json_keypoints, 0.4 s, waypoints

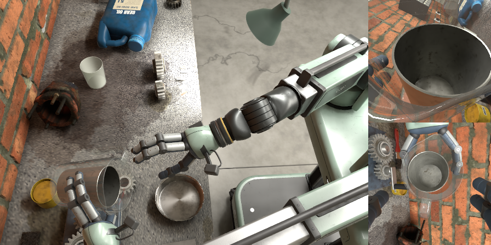R 622 139 359, 90 24 -36, 37 2 93, 103, tips 0 -60 146, 12 60 147, -12 59 147. L 762 167 311, 30 -95 -3, -37 -9 -93, 102, tips 0 62 145, 12 -58 147, -12 -57 147. Camera 573 447 996, -3 -54 -84, -100 5 0
{"right": {"points": [513.9, 111.0, 402.7, 599.7, 138.0, 302.3, 644.7, 140.5, 416.4], "thumb": [0.0, -60.1, 146.0], "index": [11.5, 59.9, 146.8], "middle": [-11.5, 59.3, 146.9]}, "left": {"points": [726.1, 281.1, 314.8, 739.4, 161.3, 254.8, 784.2, 172.0, 368.1], "thumb": [0.0, 61.9, 145.2], "index": [11.5, -57.9, 147.2], "middle": [-11.5, -57.2, 147.0]}}

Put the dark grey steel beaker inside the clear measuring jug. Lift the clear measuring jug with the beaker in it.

{"right": {"points": [537.9, 65.0, 382.9, 626.1, 95.8, 286.1, 672.0, 59.8, 392.7], "thumb": [0.0, -58.6, 146.4], "index": [11.5, 56.8, 147.4], "middle": [-11.5, 57.7, 147.1]}, "left": {"points": [726.3, 283.1, 314.7, 740.4, 164.2, 260.2, 783.4, 173.1, 358.7], "thumb": [0.0, 30.0, 145.2], "index": [11.5, -32.8, 148.0], "middle": [-11.5, -34.9, 147.1]}}
